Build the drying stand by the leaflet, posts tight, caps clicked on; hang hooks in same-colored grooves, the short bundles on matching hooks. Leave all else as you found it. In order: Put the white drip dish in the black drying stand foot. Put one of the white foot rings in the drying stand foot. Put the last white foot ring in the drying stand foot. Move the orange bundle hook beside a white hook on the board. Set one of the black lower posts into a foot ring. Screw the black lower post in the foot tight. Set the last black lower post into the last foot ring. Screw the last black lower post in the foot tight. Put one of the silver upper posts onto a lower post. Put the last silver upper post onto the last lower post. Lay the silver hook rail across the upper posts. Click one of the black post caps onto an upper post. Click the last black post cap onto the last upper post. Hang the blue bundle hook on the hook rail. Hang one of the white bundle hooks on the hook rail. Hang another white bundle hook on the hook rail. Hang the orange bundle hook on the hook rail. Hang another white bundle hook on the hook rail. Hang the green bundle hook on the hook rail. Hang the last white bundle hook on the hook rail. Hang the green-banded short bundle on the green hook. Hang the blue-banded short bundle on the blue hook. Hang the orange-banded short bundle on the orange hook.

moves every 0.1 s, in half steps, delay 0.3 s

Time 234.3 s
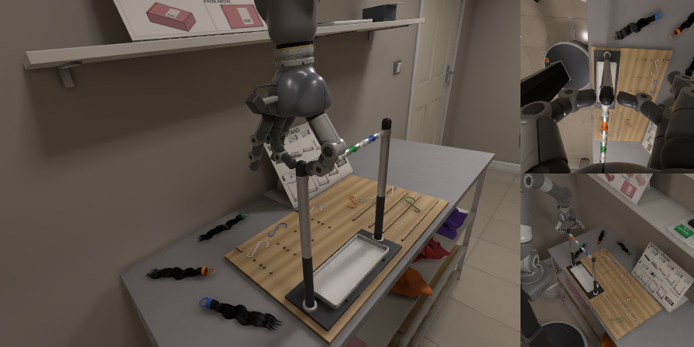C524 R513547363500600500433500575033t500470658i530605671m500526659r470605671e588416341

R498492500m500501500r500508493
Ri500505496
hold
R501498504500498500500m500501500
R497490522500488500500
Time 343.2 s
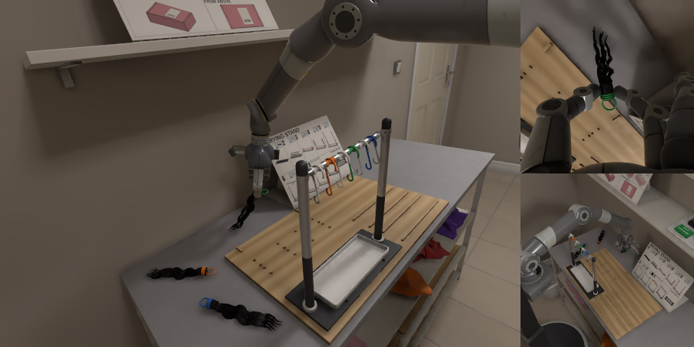C524 R482607457485599500503501600019t500477676i530608670m500520678r470607670e544486390

R448488404495514477500i500498501m500490497r500496502
R467490413495516473500t500507497i500493504m500489496r500495503
R497486429496516471500t500508497m500488496r500494503
R527482445494518469500
R558478461495520465500i500495502
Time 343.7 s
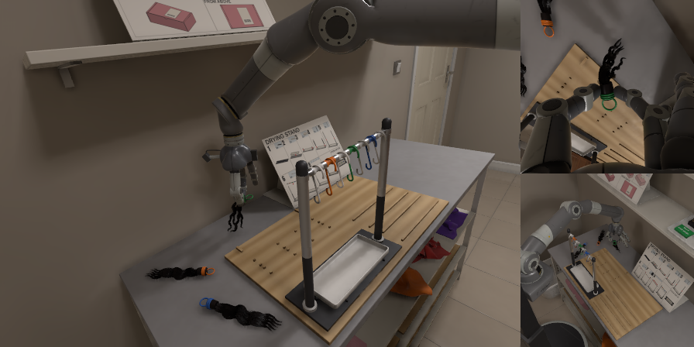C524 R470601434502600496515503599018t500478676i530607670m500519678r470603672e535492375

R584476475497522459500i500496502r500496502
R603472483500524456500
R611466486500522456500i500496502
R609458482502522456500
R606450478503520458500
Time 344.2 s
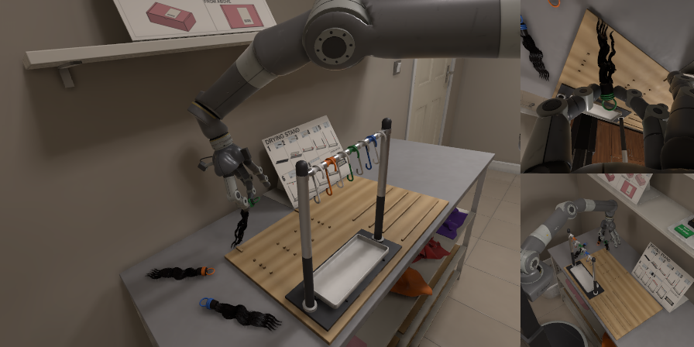C524 R484596422533594491535497594018t500478676i530598675m500519678r470597676e532493369

R601442471503518458500e495478463
R593434466503516458500e495480459
R583438465505512462500
R571446467504510468500
R557464469503508476500
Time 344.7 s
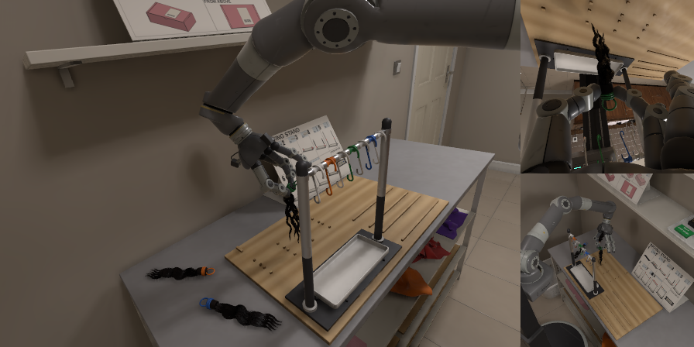C524 R516580414565574484549475584017t500478676i530595677m500519678r470595677e531485359

R542482471500504486500
R532496472499500492500
R526504473
R517506480t500506498m500491497
R507504491t500504499i500501499m500494498r500501499
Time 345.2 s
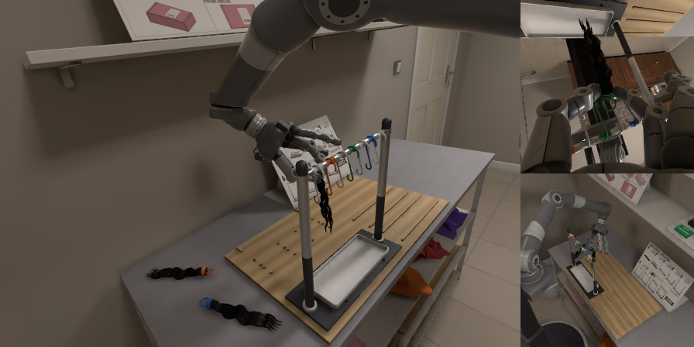C524 R530571405576563482548464580017t500478676i530595677m500519678r470595677e531479350

Rt500503499i500504498m500495499r500504498
Ri500508496r500507496
Ri500509496r500509496
Ri500507496r500507496
hold
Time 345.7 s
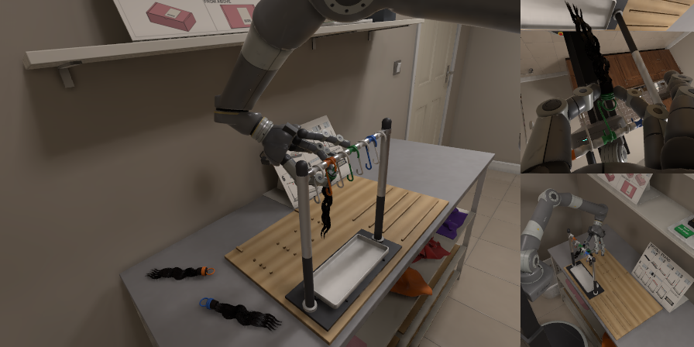C524 R532572402576562482548464580019t500478676i530597675m500520678r470597675e531478347

Ri500503498r500503498
hold
hold
hold
hold
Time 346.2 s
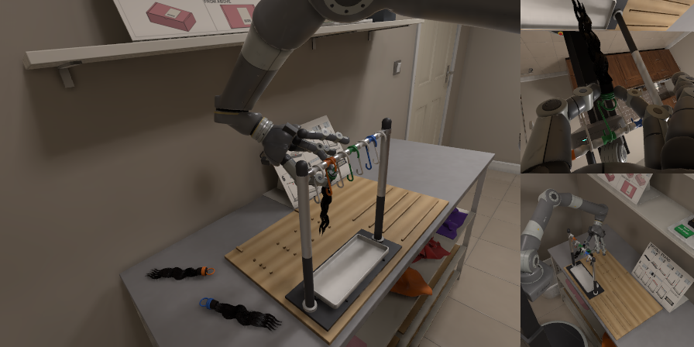C524 R532572402576562482548464580019t500478676i530606671m500520678r470605671e531478347

hold
hold
hold
hold
hold
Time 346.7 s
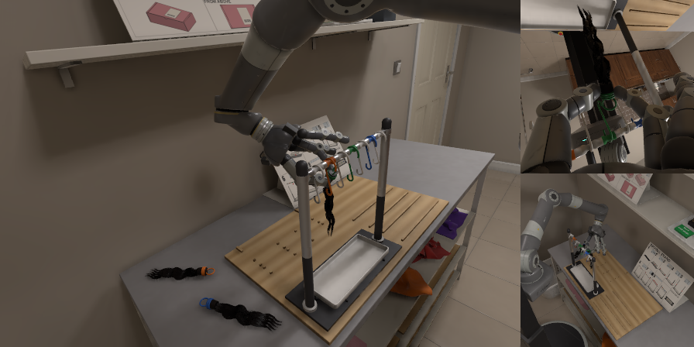C524 R532572402576562482548464580019t500478676i530606670m500520678r470606670e531478347

R508500487503496504500
R515502476505490509500
R516500472505492507500m500494498
R513500478504496503500t500505498i500499501m500492497r500499501
R512500483t500504499i500497501m500494498r500497502
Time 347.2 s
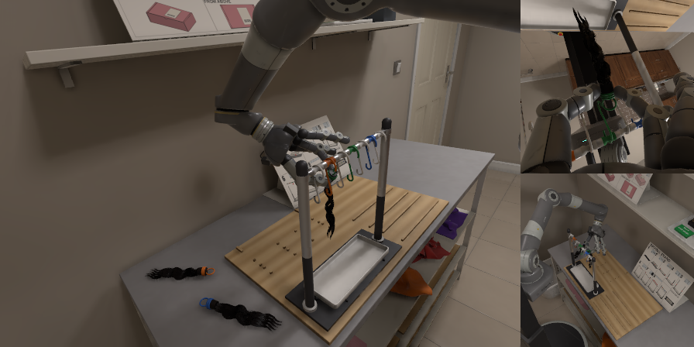C524 R533572401575564485547464581019t500478676i530606670m500520678r470606670e531474342

R513502481t500503499i500499501r500499501
R513502481
R510502483i500502499r500502499
R505508491i500501499
R502512498
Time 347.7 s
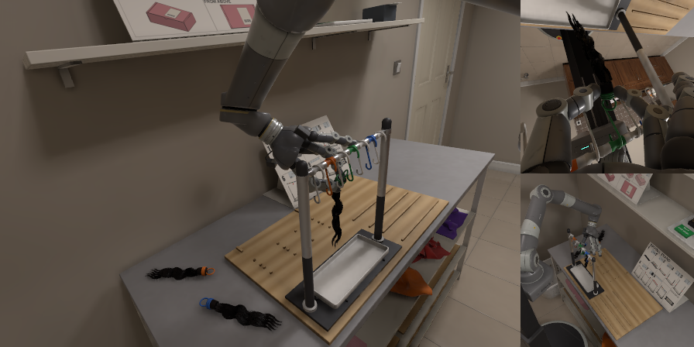C524 R537573394574566488545464581019t500477676i530606671m500519678r470605671e532471336

R502514500
R500512500
R500508500
hold
hold
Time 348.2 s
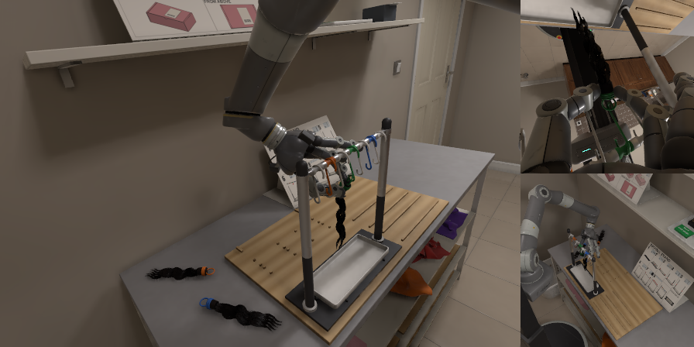C524 R538576393574566488545464582019t500477676i530606670m500519678r470606671e532472335

hold
Rt500503499m500496498r500501499
Rt500501500m500499500
Rt500499500m500501500r500499500
Rt500498500m500502500r500500501
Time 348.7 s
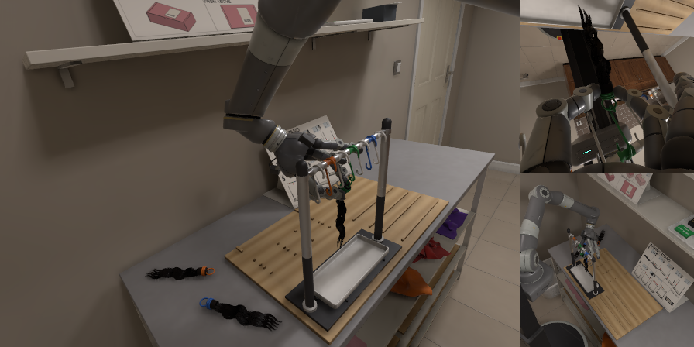C524 R538576393574566488545464582019t500477676i530606670m500519678r470606671e532472335

Rt500496500m500503500
Rt500495500m500504500
Rt500493500i500509494m500508500r500506495
Ri500513491r500510492
Ri500513490r500510492
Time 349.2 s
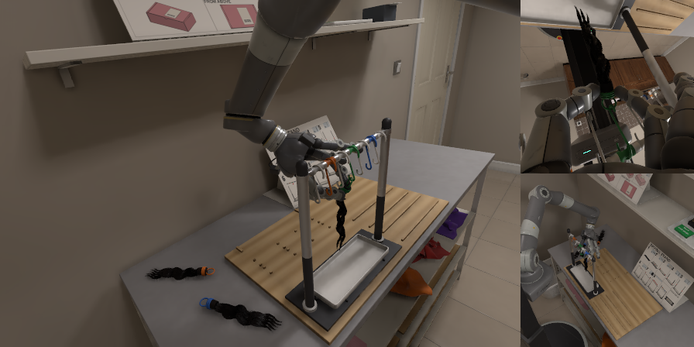C524 R538576393574566488545464582026t500474676i530606670m500523678r470608671e532472335

Ri500510492r500510493
R500498502i500507495
R492494511
R485490520r500505496
R482486528r500505496
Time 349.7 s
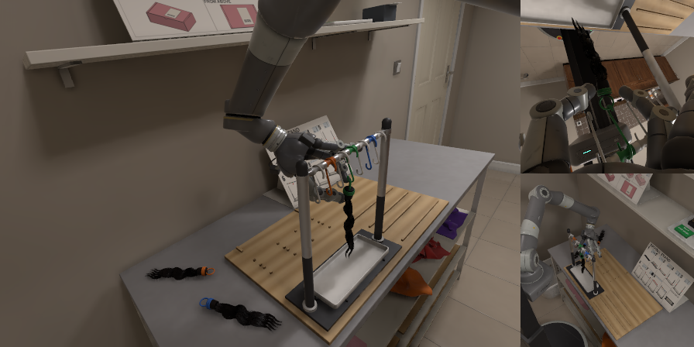C524 R538576393574566488545464582037t500469676i530621659m500529678r470613666e532472335

R480482532r500505496
R480482530r500505496
R485486524i500500499r500505495
R492494513
Ri500501499r500504496
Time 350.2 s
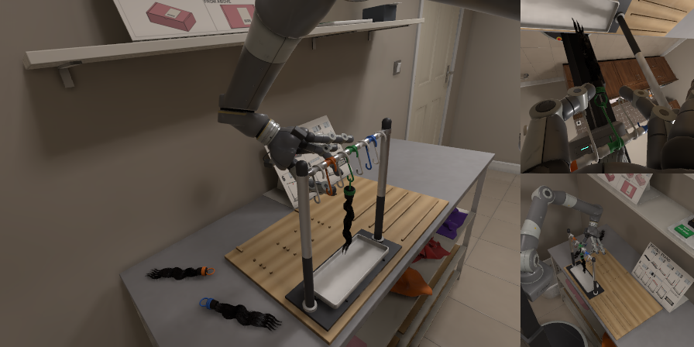C524 R533572400574566488545464581038t500469676i530624657m500530678r470621661e531474341

Rr500503497
Rr500503497
hold
Rr500503497
Rr500503497
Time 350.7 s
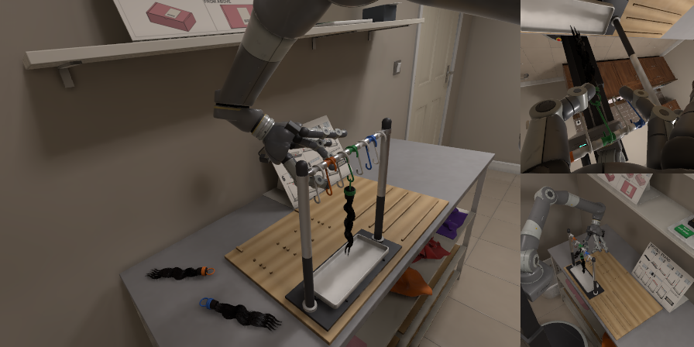C524 R532571402574566488545464582038t500469676i530625656m500530678r470620661e531474343

Rr500503497
R494502499500500502500t500499500m500501500r500506494
R477514491499498510500
R458530482500496516500
R439542476501494524500
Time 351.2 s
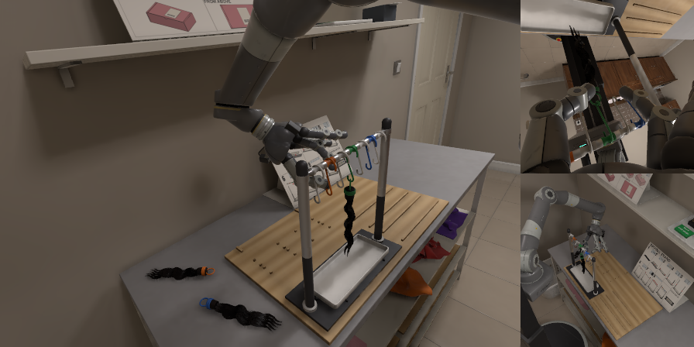C524 R531571402574566488545464582038t500469676i530625657m500530678r470617663e531474343

R424552468502494533500
R414560464501492536500
R408564462503490539500e496508467
R406566461503490541500e496510465
R406568461505492541500e498508469
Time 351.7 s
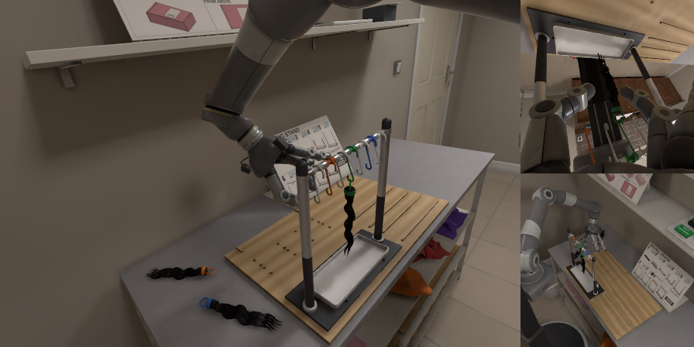C524 R510586394554584493548477585039t500468676i530625657m500530678r470619662e531475339

R406566461505492541500
R406566461505490541500
R406568461507490541500
R406568461507490541500
R406566461507490539500
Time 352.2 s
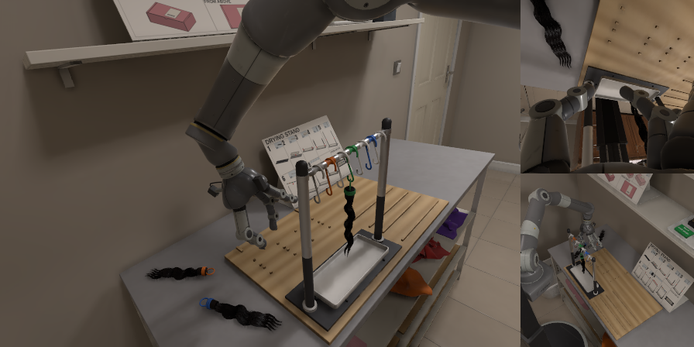C524 R483605383522598499546491588039t500468676i530625657m500530678r470619662e530480332

R412564464509490540500
R422556468507492535500
R439546474506494529500
R456534484505494521500
R473522490504496515500
